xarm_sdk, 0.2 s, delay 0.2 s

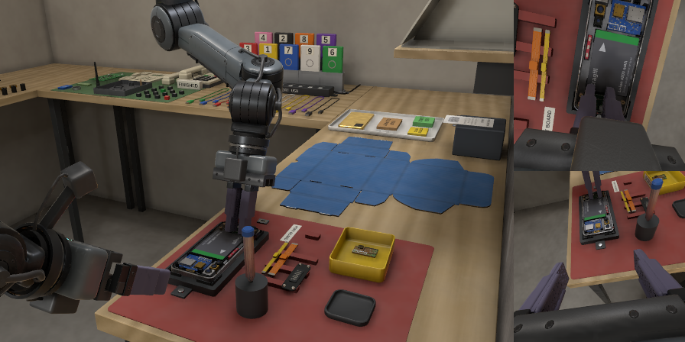R 273 -215 103, 0 82 -57, 100 0 -1, 90. L 277 54 33, 1 -35 -94, -100 -1 -1, 14. Base. Camera 641 -583 426, -42 83 -37, 89 45 -2
right.set_servo_cartesian([272.9, -215.3, 102.7, -179.4, -55.0, 89.6])
right.set_gripper_position(811)
left.set_servo_cartesian([277.4, 53.6, 33.1, -179.6, -20.3, -89.7])
left.set_gripper_position(125)
base.move(0.0, 0.0, 0.0)

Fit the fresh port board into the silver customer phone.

right.set_servo_cartesian([271.9, -215.3, 102.7, -179.4, -55.0, 89.6])
left.set_servo_cartesian([274.9, 53.9, 30.5, -180.0, -20.1, -89.6])
base.move(-0.1, 0.1, 0.0)
